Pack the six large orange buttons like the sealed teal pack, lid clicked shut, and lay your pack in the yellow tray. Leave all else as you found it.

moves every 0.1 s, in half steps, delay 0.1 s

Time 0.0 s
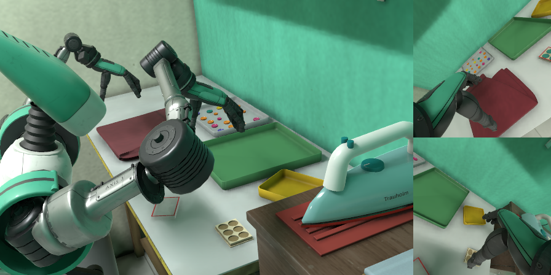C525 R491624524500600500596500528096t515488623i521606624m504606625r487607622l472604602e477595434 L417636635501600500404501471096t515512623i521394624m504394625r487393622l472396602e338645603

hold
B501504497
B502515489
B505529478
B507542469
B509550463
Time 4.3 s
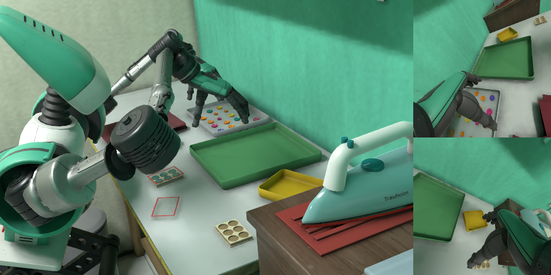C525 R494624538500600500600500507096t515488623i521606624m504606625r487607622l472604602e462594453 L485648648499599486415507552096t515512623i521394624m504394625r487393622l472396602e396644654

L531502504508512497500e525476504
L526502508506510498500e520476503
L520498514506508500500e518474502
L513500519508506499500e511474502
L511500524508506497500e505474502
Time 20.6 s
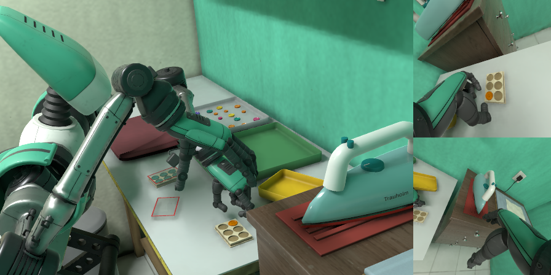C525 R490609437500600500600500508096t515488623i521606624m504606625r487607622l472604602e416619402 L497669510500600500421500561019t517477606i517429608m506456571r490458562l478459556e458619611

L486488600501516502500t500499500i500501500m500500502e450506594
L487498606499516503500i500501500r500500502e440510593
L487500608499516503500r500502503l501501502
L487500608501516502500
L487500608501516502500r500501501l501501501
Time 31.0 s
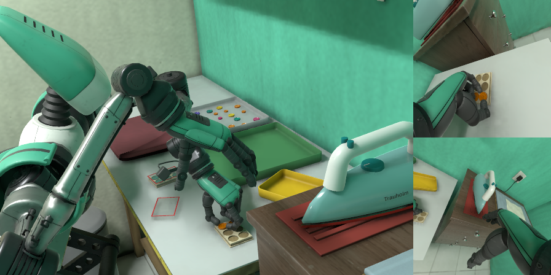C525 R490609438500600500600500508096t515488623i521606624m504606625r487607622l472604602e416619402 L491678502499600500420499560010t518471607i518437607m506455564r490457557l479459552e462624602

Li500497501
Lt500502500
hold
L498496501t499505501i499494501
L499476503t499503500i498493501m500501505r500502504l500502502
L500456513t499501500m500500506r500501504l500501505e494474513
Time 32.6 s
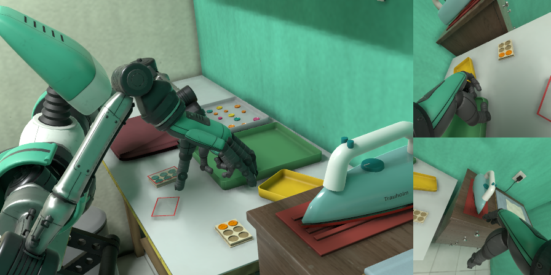C525 R490609438500600500600500508096t515488623i521606624m504606625r487607622l472604602e416619402 L489667552500600500421500561017t517476607i517430608m506457574r490459566l479461559e433622643

L494498610e408510552
L496500609500502500500e407508543
L496500609
L496498609
L494498610501502502500
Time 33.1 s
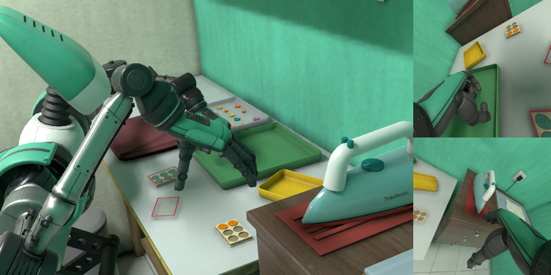C525 R490609438500600500600500508096t515488623i521606624m504606625r487607622l472604602e416619402 L488666582500600500422500562017t517476607i517430608m506457574r490459566l479461559e408625655

L494500610
L497500611
L497500611
L494498610500502500500
L494498610
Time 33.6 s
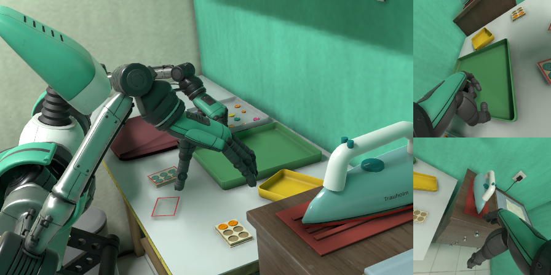C525 R490609438500600500600500508096t515488623i521606624m504606625r487607622l472604602e416619402 L487666611500600500422500563017t517476607i517430608m506457574r490459566l479461559e392627657

L496500609
L496500609500502500500
L497498611
L497498611
L494498610502502499500
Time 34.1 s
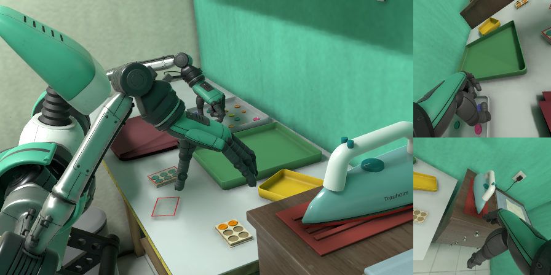C525 R490609438500600500600500508096t515488623i521606624m504606625r487607622l472604602e416619402 L486666641500600499423500564017t517476607i517430608m506457574r490459566l479461559e387626657

L495502608
L496512597
L496524580
L497532552
L500532523
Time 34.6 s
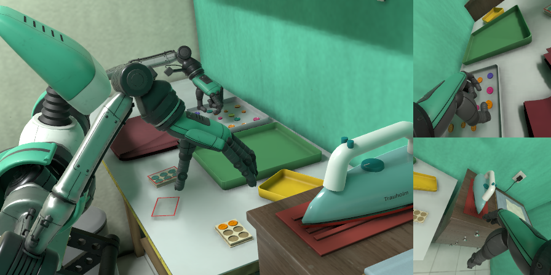C525 R490609438500600500600500508096t515488623i521606624m504606625r487607622l472604602e416619402 L485671664500600500424500564017t517476607i517430608m506457574r490459566l479461559e390627657

L500520506
hold
hold
L500502500
L500512500
L498524501
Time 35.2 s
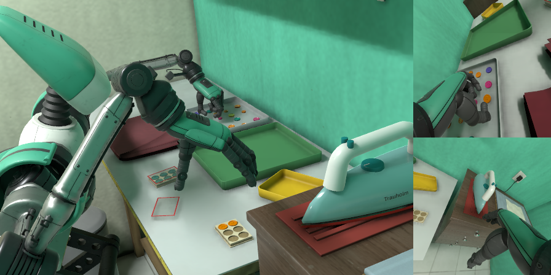C525 R490609438500600500600500508096t515488623i521606624m504606625r487607622l472604602e416619402 L485674665500600500423500564017t517476607i517430608m506457574r490459566l479461559e391627657

L498528501
L501526502
L500516500
hold
hold
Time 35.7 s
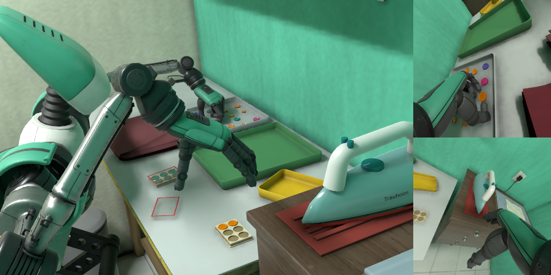C525 R490609438500600500600500508096t515488623i521606624m504606625r487607622l472604602e416619402 L485679666500600500423500564017t517476607i517431607m506457574r490459566l479461559e391627657

Lt500497500i500502501
Lt501495500i501504501
hold
Li500504501
Lt500498500i500504501
Li500504501
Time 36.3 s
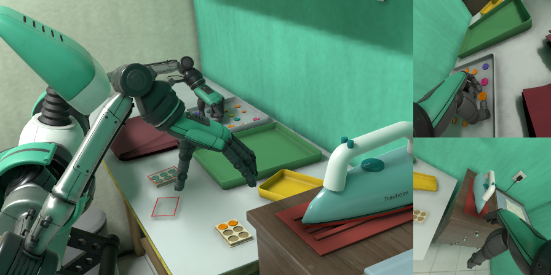C525 R490609438500600500600500508096t515488623i521606624m504606625r487607622l472604602e416619402 L485679665500600500423500564010t518471606i518435607m506457574r490459566l479461559e391627657

Lt500501500i500500501
Lt500500499i500501499m500500499
L499502503t500498498i500503498m500500497r500500497l501500497
L499494503
L500480500t500497499m500500497r500500497
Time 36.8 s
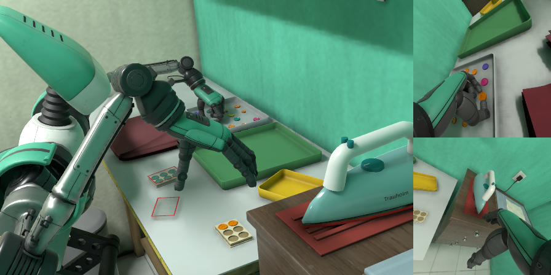C525 R490609438500600500600500508096t515488623i521606624m504606625r487607622l472604602e416619402 L485679666500600500423500564009t517471606i518437607m506457572r490459564l479461558e391627657

L501458496i500504499m500500497r500500497l500500497
L501444485m500500497
L504448456t501497499i501504499m500500497r500500497
L507458423500498500500t500498499m500500497r500499497l500499498
L508476402501496502500t500499499i500503499r500499498l500499499
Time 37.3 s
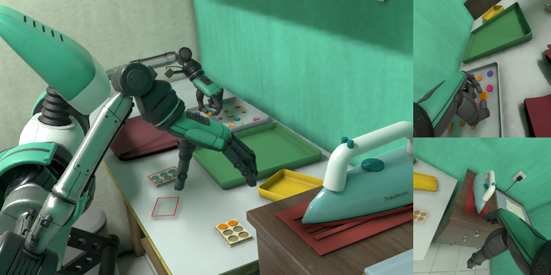C525 R490609438500600500600500508096t515488623i521606624m504606625r487607622l472604602e416619402 L486668659500600501423500564008t518470606i518437608m506456568r490460560l479461554e389626657

L508492391501494502500r500499500l500499500
L510500389500494500500m500500501
L510500389497494499500
L510500389
L510500389500496500500
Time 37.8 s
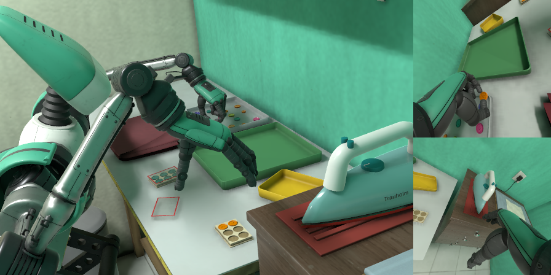C525 R490609438500600500600500508096t515488623i521606624m504606625r487607622l472604602e416619402 L488666630500600501420499560008t518470606i518437608m506456567r490459560l478460554e389626657

L510500390500494500500
L510500389500494500500
L510500389500494500500
L510500389500494500500e560500496
L510500390
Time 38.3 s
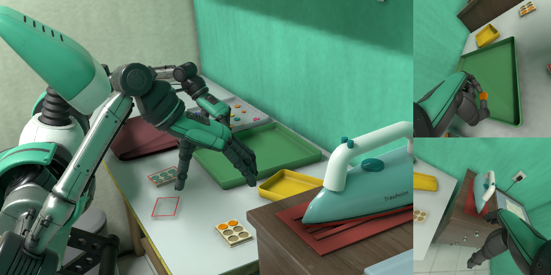C525 R490609438500600500600500508096t515488623i521606624m504606625r487607622l472604602e416619402 L491667600499600501417499556008t518470606i518437608m506456567r490458560l478460554e401627656

L510498390499496498500
L510500389498494501500
L510500389500494500500
L510500390499494498500
L510500390499494498500e593496450
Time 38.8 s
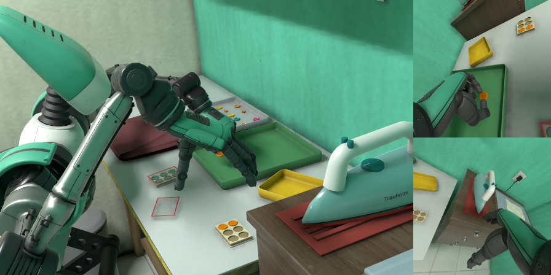C525 R490609438500600500600500508096t515488623i521606624m504606625r487607622l472604602e416619402 L493667570499600501415499553008t518470606i518437608m506456567r490458560l478460554e424628649

L510500389500494500500e594492442
L510500389500494500500e589492435
L510500390499494498500e584494426
L510498390499496498500e579494417
L510500389499496498500e573496411
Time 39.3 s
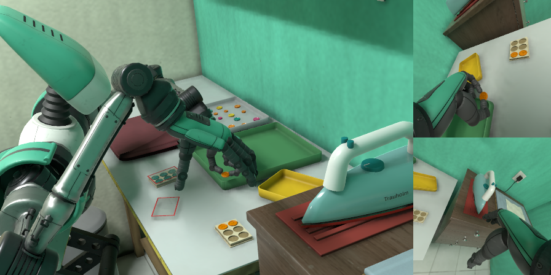C525 R490609438500600500600500508096t515488623i521606624m504606625r487607622l472604602e416619402 L496667540499600501412499548008t518470606i518437608m506456567r490458560l478460554e447626630

L510500389499496498500e564494405
L510500389500494500500r500500501e556494400
L510500390500494500500i501504498e547494399
L508504397499496498500t500497499i501505498m500499499r500500499e536496403
L507512413499496498500m500499498l500499499
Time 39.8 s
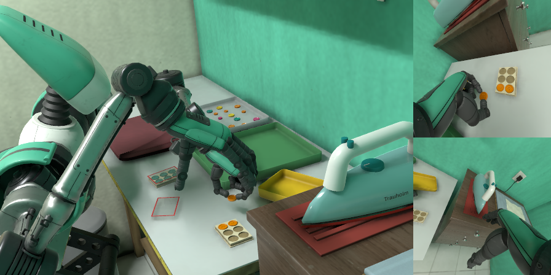C525 R490609438500600500600500508096t515488623i521606624m504606625r487607622l472604602e416619402 L498667510499600501410499544008t518470606i518437608m506456567r490459560l478460554e461624603

L504520439r499499498
L501526468m500500498l500499499
L502518489r500499499
L501506497
hold
